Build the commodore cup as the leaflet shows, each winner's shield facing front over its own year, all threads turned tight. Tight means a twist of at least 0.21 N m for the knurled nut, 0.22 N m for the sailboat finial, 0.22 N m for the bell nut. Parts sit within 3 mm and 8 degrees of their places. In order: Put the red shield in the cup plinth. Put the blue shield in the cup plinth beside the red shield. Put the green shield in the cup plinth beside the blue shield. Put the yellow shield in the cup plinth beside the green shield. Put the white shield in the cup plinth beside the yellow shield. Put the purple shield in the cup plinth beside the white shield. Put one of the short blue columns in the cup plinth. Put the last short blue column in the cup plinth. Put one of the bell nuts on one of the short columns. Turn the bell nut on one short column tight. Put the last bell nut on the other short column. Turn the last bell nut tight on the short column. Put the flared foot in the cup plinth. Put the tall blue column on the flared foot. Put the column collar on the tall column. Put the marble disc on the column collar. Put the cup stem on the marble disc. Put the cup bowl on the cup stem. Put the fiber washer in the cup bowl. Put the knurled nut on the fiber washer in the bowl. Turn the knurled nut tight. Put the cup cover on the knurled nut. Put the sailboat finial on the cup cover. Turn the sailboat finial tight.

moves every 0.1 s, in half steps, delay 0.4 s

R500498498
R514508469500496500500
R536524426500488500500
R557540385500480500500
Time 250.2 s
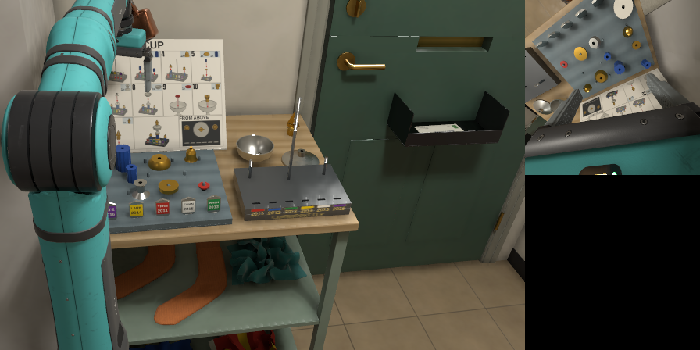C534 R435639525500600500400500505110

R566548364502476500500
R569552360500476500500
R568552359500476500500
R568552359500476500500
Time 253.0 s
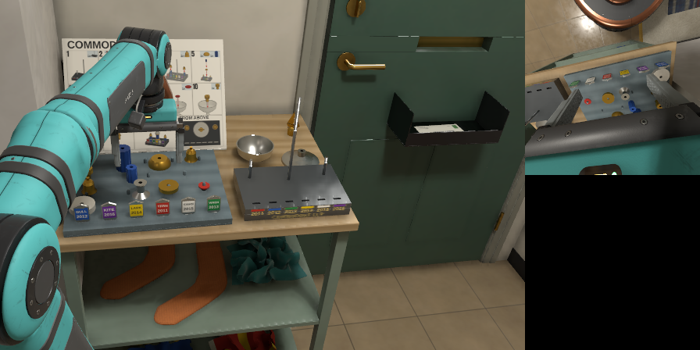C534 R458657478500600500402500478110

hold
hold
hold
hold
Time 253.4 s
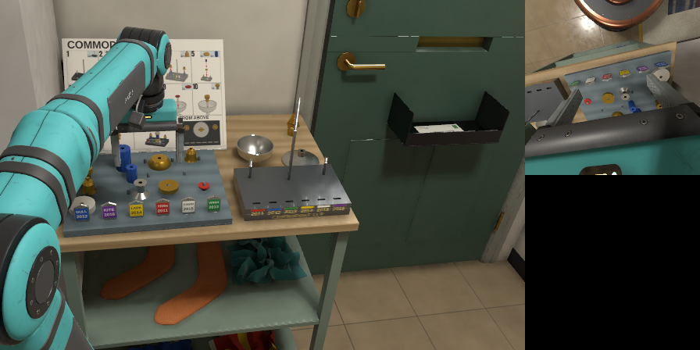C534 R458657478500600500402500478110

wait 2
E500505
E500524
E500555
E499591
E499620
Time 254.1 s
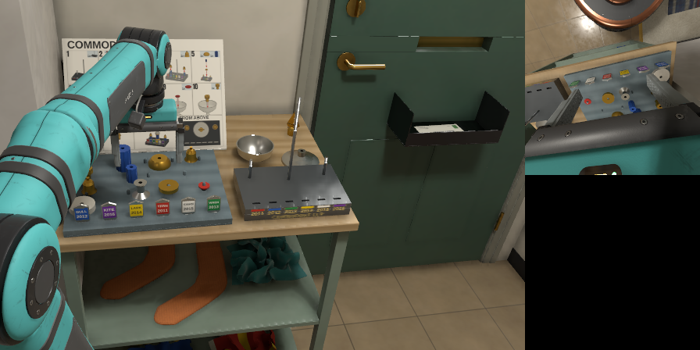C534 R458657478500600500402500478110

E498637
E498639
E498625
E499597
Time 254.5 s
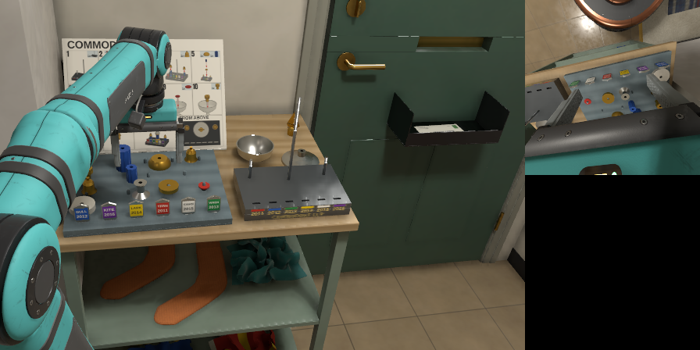C534 R458657478500600500402500478110

E500560
hold
hold
hold
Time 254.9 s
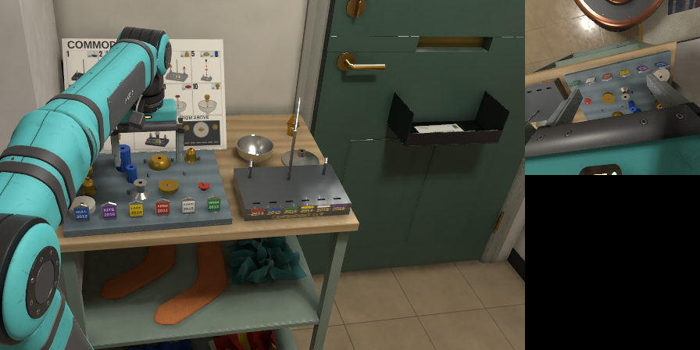C534 R458657478500600500402500478110

hold
hold
hold
R503514507500466500483
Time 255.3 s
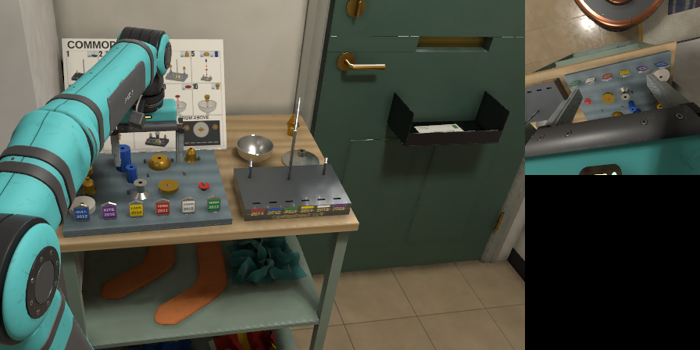C534 R458657478500600500402500478110

R507530516500434500466
R508546523500408500500
R510550525500402500475
R510550524500400500500
R510548523500398500484
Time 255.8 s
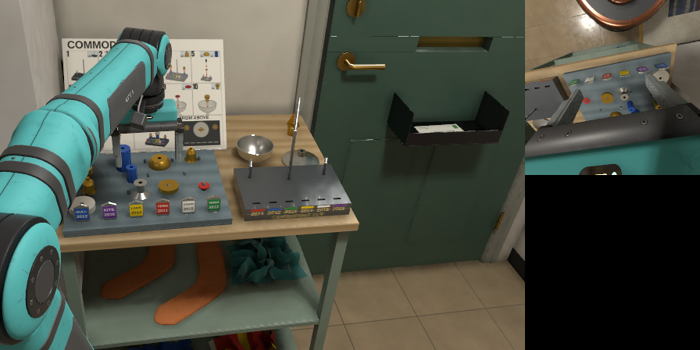C534 R459659479500600500407500464085

R510548524500398500500
R510548525500398500483
R510548524500400500500
R510550522500404500494
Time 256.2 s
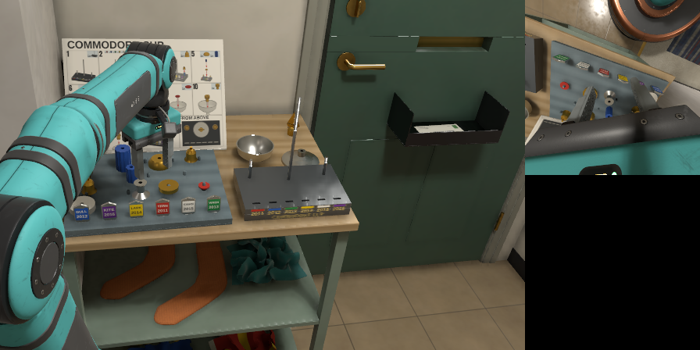C534 R460667484500600500441500419043

R508552519500420500500
R505548514500440500500
R503534508500464500500
R502518502
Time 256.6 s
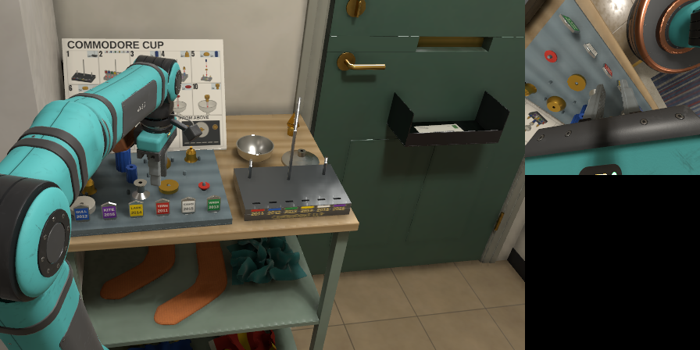C534 R462676488500600500495500400020

hold
hold
hold
R500522498
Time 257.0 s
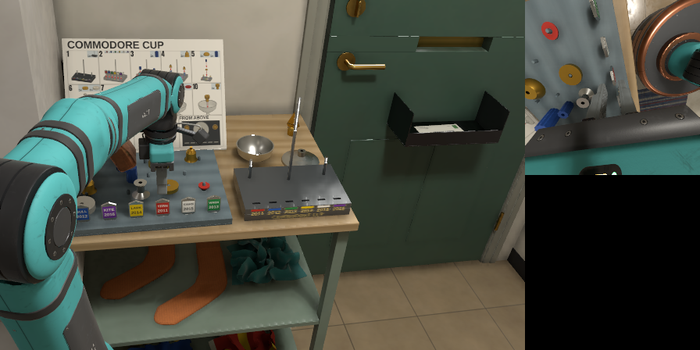C534 R463682490500600500522500403020

R500548498
R499568496
R499570496
R499552496
R500530498
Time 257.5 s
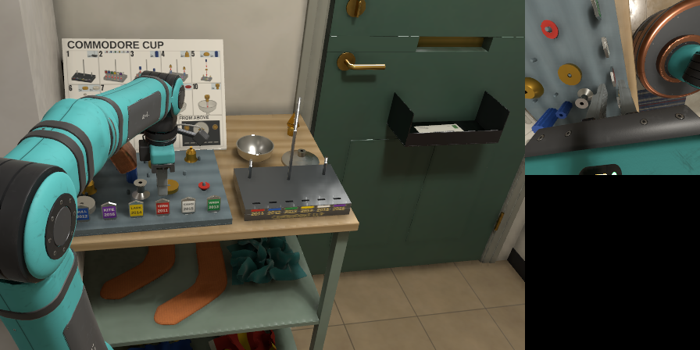C534 R463684490500600500523500403020

R500510498
hold
hold
R500498498502500500480
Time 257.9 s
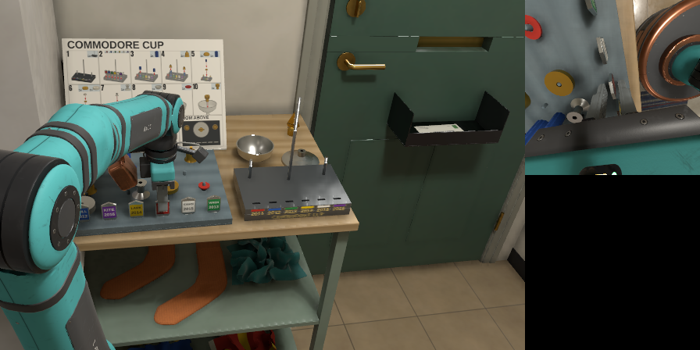C534 R463695490500600500522500403020

hold
hold
R498498500500500500500
hold
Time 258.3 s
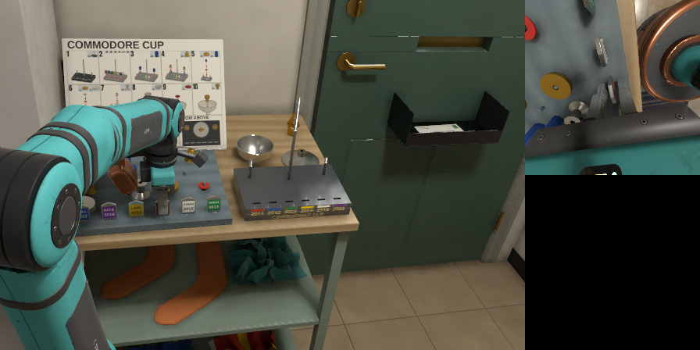C534 R463696490500600500522500403017

hold
R500498498
hold
hold
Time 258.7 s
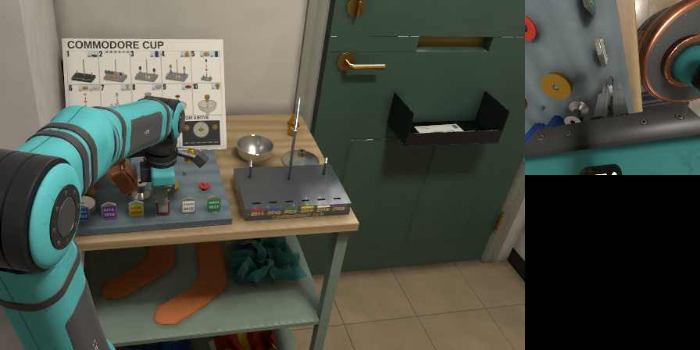C534 R463696490500600500522500403004

R502466500
R509438506
R537430533
R572448562
R608468574500502500500
R634480570
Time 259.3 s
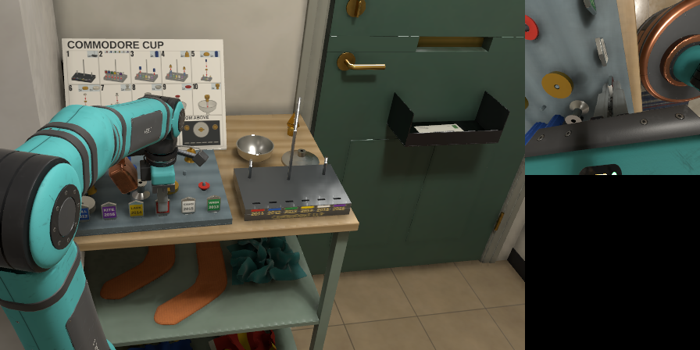C534 R463692490500600500522500403004

R650482551500502498500
R658482535
R660484509
R654486489500502498500
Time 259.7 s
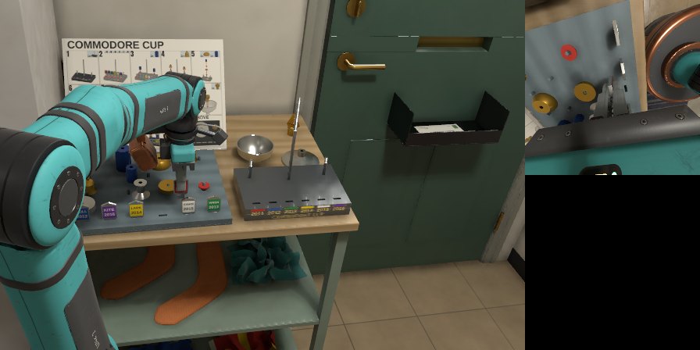C534 R475685499499600500522500402004

R627498473
R594510471
R554514479
hold
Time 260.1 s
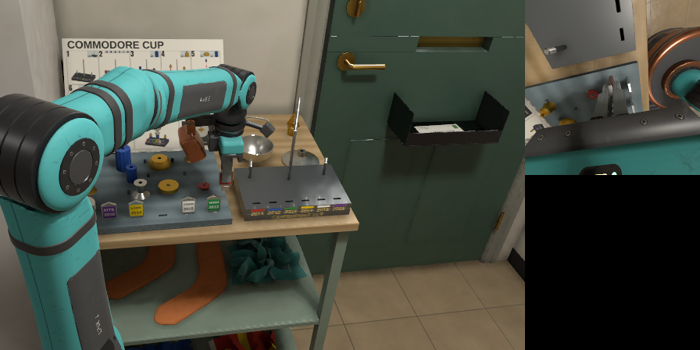C534 R503683504499600500521501402004

hold
hold
hold
hold
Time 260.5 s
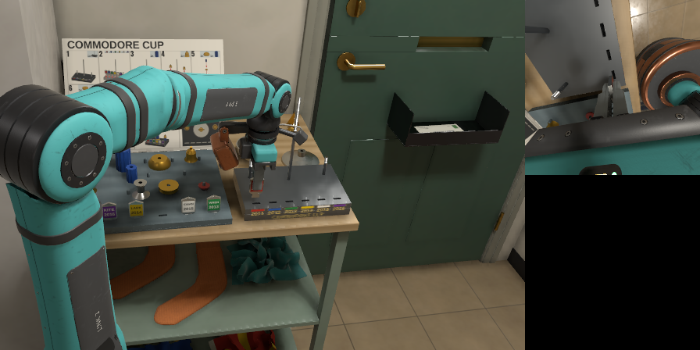C534 R516684501499600500521501402004

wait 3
R496504499
R496512499
R496522497
R498526498
R498528498
R498526498
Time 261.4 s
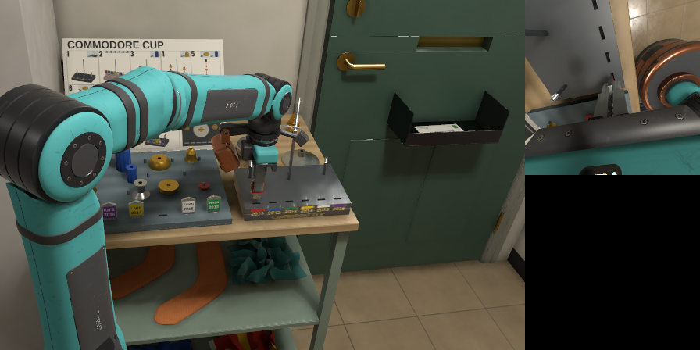C534 R515685501500600500521500402004

R498518500
hold
R498502500500500500500
hold
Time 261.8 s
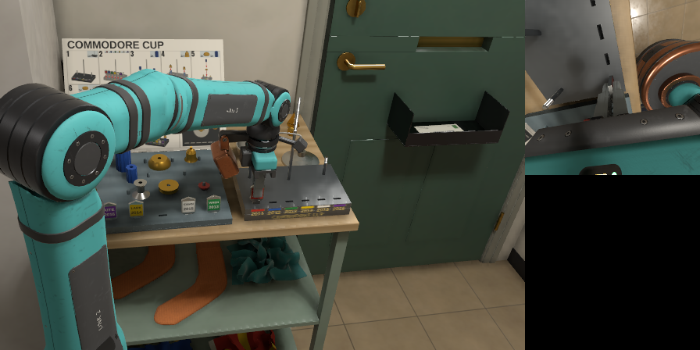C534 R515690501500600500521500402004

hold
R498502498500500500515
hold
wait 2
R498492500
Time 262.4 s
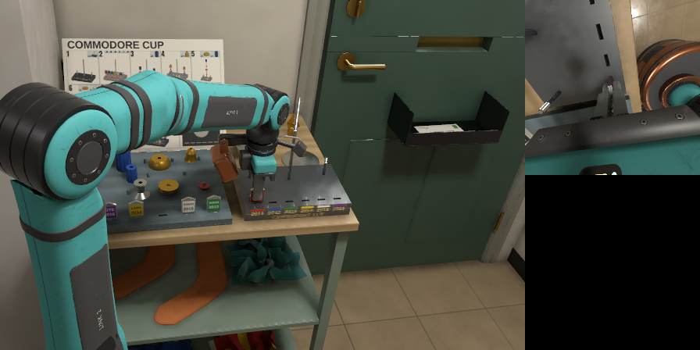C534 R515691501500600500521500402004

R498468500
R496440499
R489420496
R473420492
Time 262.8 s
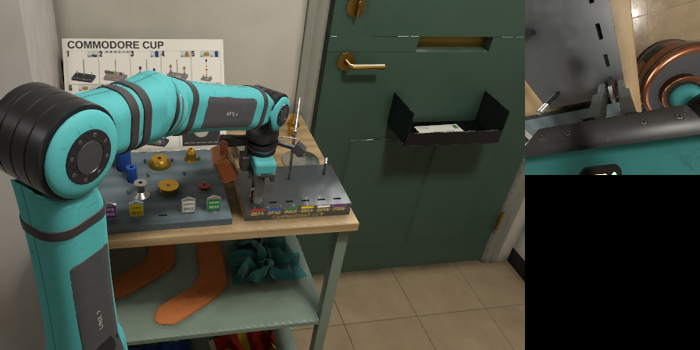C534 R515691501500600500521500402019

R432444484
R391474475
R359496468
R348504464
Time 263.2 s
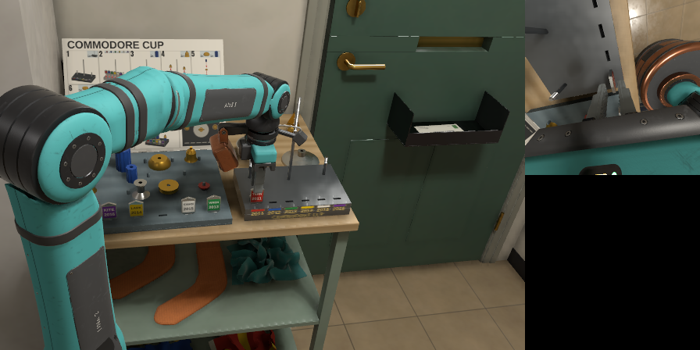C534 R514681501500600500521500402019

R346506464
R346506464
R346506466500498502500
R346508464
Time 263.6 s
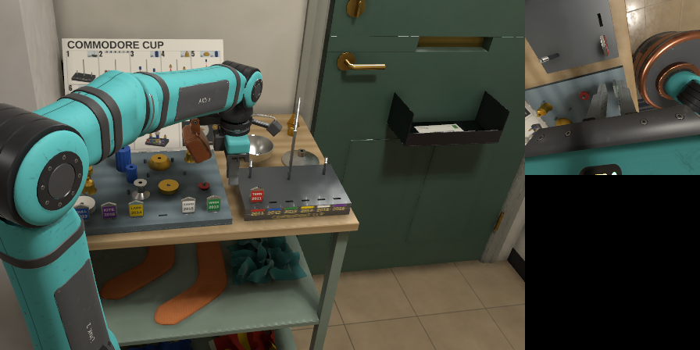C534 R494678496501600500521500402019

R346508463
R346508465502498502500
R346508465
R346508464
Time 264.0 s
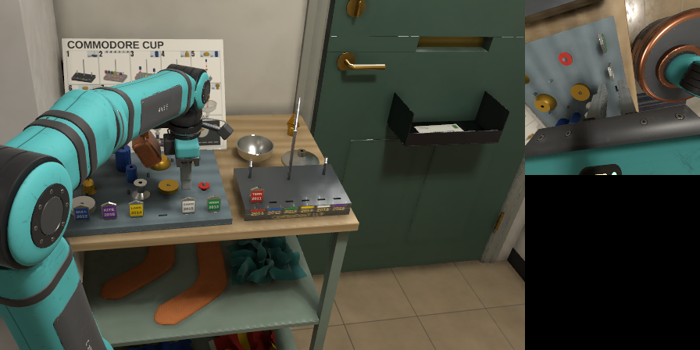C534 R469679491501600500521500402019

R348508464
R354510467
R379518473
R411524478499498504500
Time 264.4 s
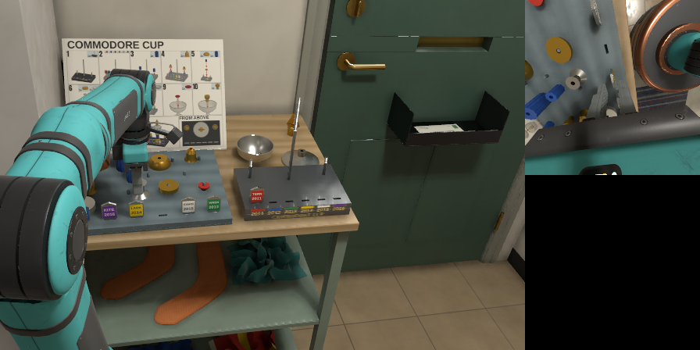C534 R444681485501600500522500402019

R448520486
hold
hold
hold
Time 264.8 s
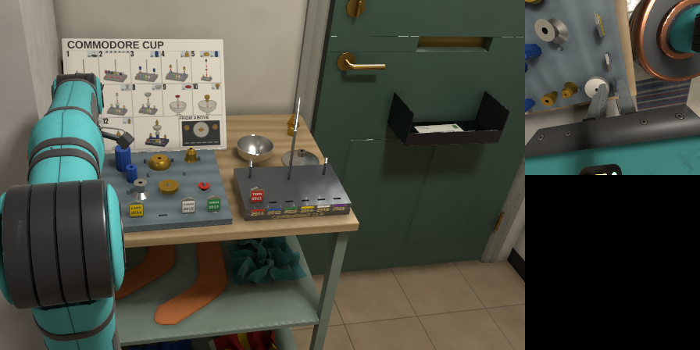C534 R423684481501600500522500402019

R499500498500500500500
hold
hold
hold
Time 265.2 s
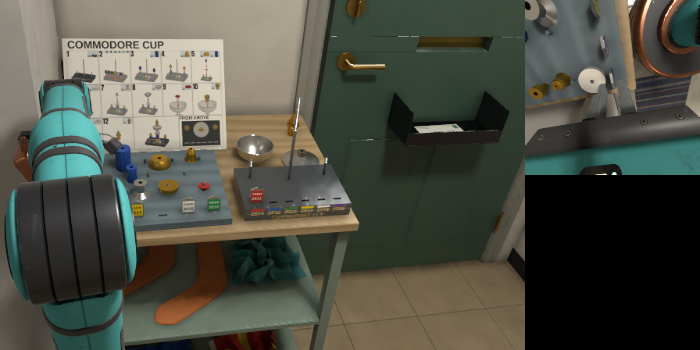C534 R420685480500600500523500403019

hold
hold
R502498499
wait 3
R500516500
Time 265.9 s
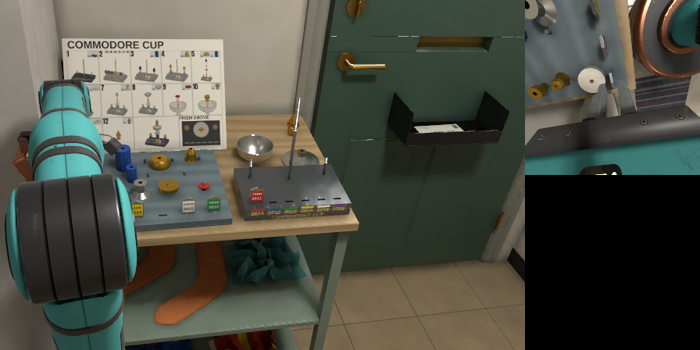C534 R420685480500600500523500403019

R502536500
R502552500
R502552499
R500538498
R501522496
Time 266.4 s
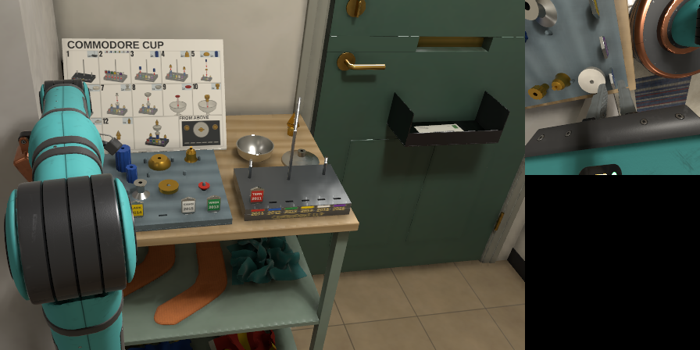C534 R420687480500600500523500403019

hold
hold
hold
R500498500500500500481
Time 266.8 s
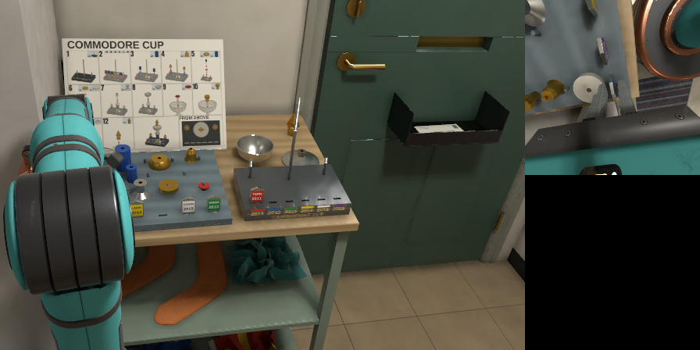C534 R420695480500600500522500403019

hold
hold
R500498498
hold
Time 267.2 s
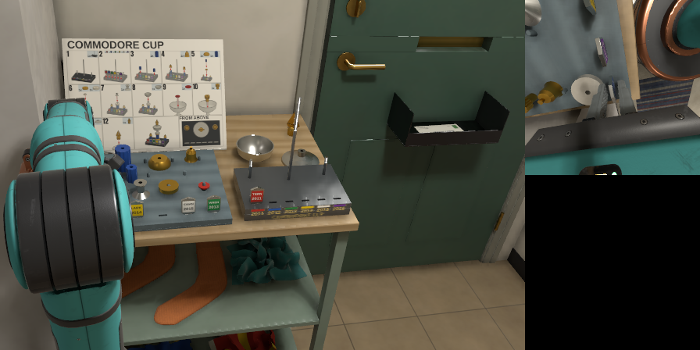C534 R420695480500600500523500403016

hold
R500466498
R506434499
R534404506
R567394513
R596394518500502500500
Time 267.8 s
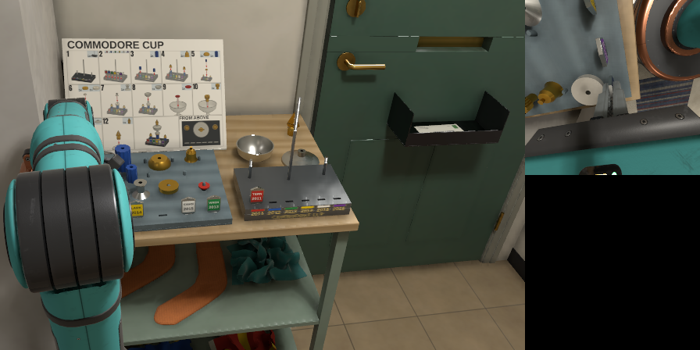C534 R420695480500600500523500403004

R612398522
R622408524
R628420525
R637442527
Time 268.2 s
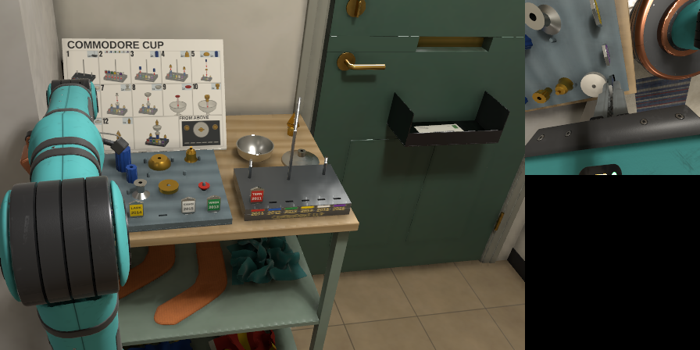C534 R427681482499600500523500403004

R643460528
R651478530
R655490531501502496500
R659496532
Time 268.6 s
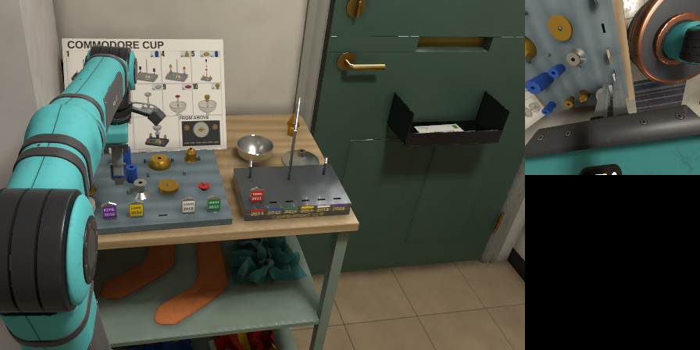C534 R446666486499600500522500402004

R659500532
R659500533
R659500533
R659500533
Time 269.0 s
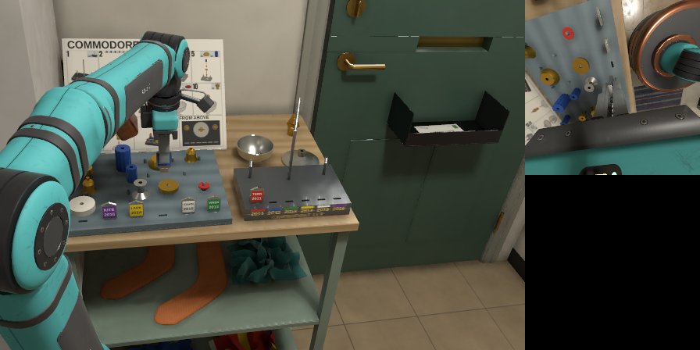C534 R467662490499600500522500402004

R657502530
R649512528498502498500
R634526525
R598562519
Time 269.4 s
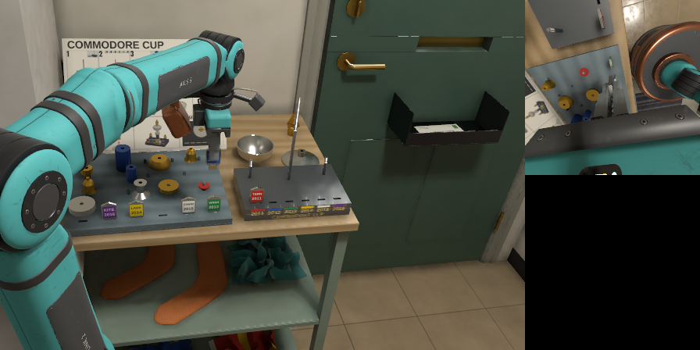C534 R496662497499600501521501402004

R561594511
R528610504
R510602502
R500568500
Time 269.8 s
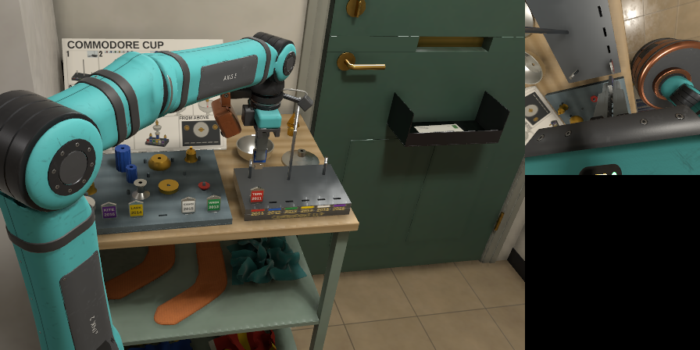C534 R520665502499600500521500402004

R498534498
R498510498
hold
hold
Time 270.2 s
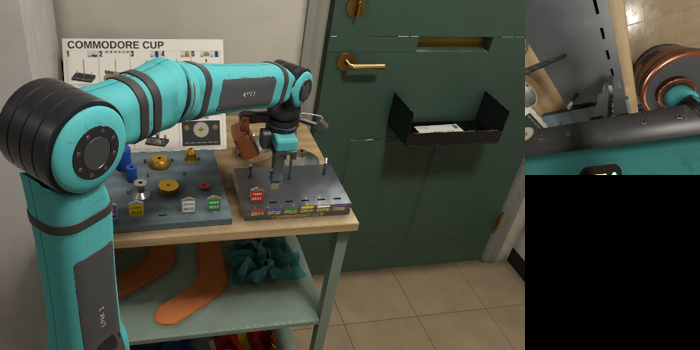C534 R526681503500600500520500402004

hold
hold
hold
R496496499
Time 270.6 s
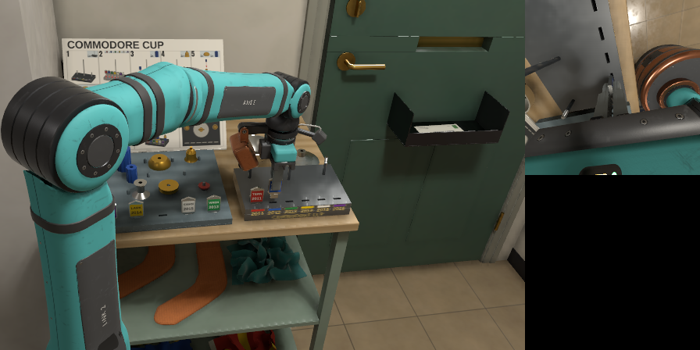C534 R526684503500600500520500402004

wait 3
R498506498
R498514498
R498522498
R498524498
R498526498
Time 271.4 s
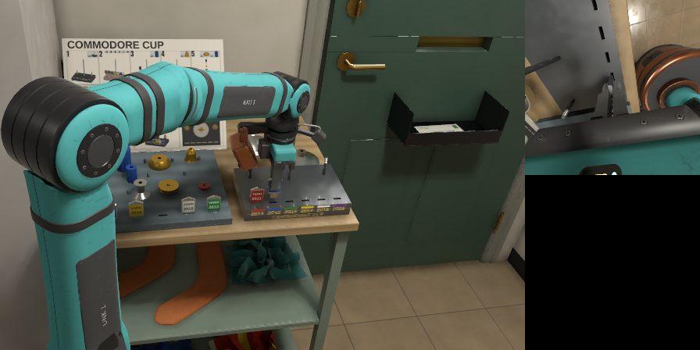C534 R525684503500600500520500402004

R498524498
R498518498
hold
hold
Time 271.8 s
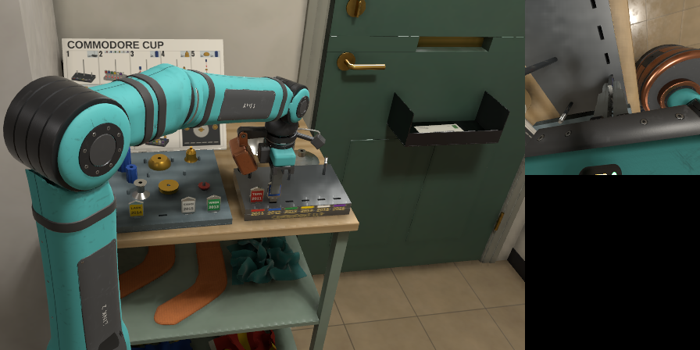C534 R525688503500600500520500402004

hold
R498502498500500500515
hold
hold
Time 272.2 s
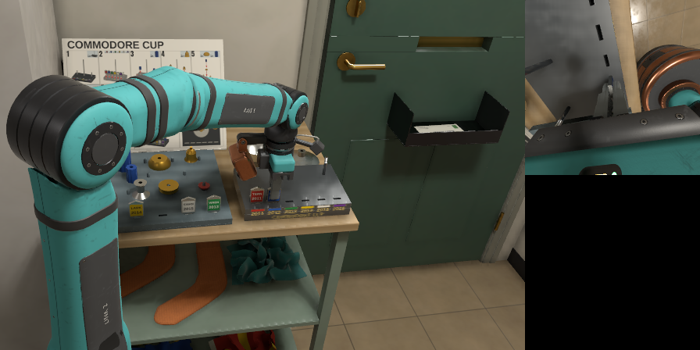C534 R525691503500600500520500402004

hold
R498480500
R498452500
R490430498
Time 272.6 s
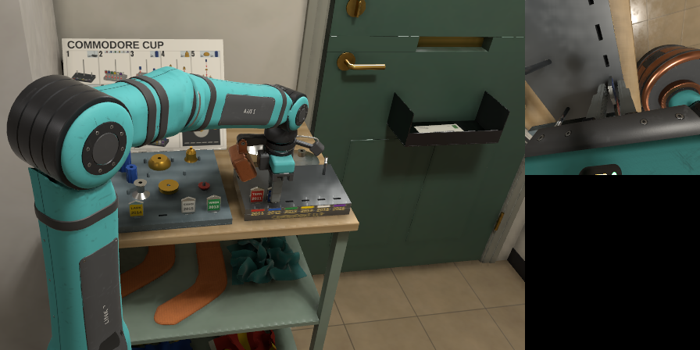C534 R525691503500600500520500402019

R475422493
R443440488
R402472482500498500500
R366500474
R349516470
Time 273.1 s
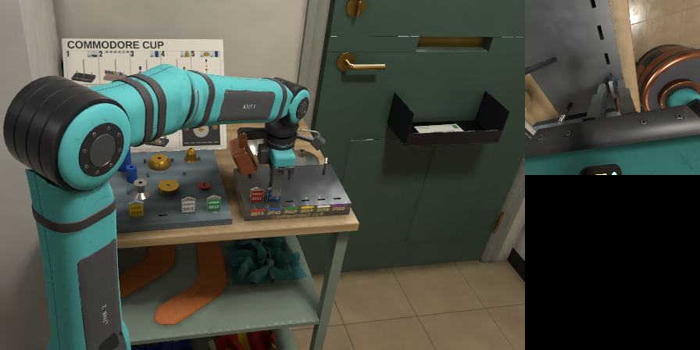C534 R525684503500600500520500402019

R361524472502498500500
R390530478
R428530484500498502500
R461520491500498502500
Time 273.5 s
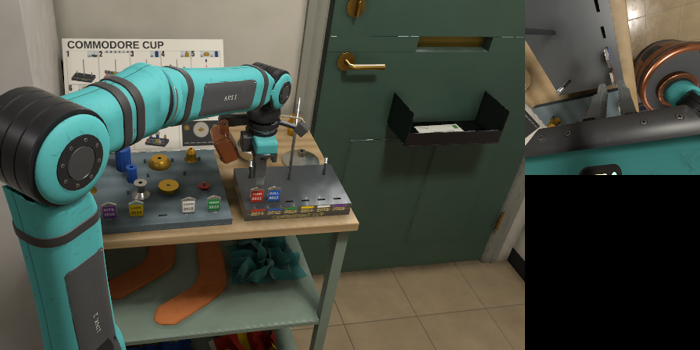C534 R509680500501600500521500402019

hold
hold
hold
R500498498
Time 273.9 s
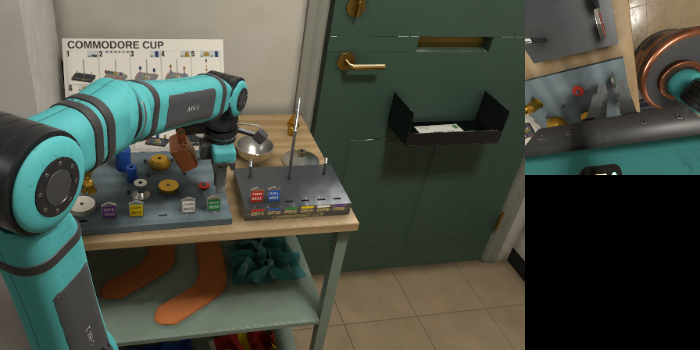C534 R492685496501600500522500402019

hold
hold
R500498498
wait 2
R500518498
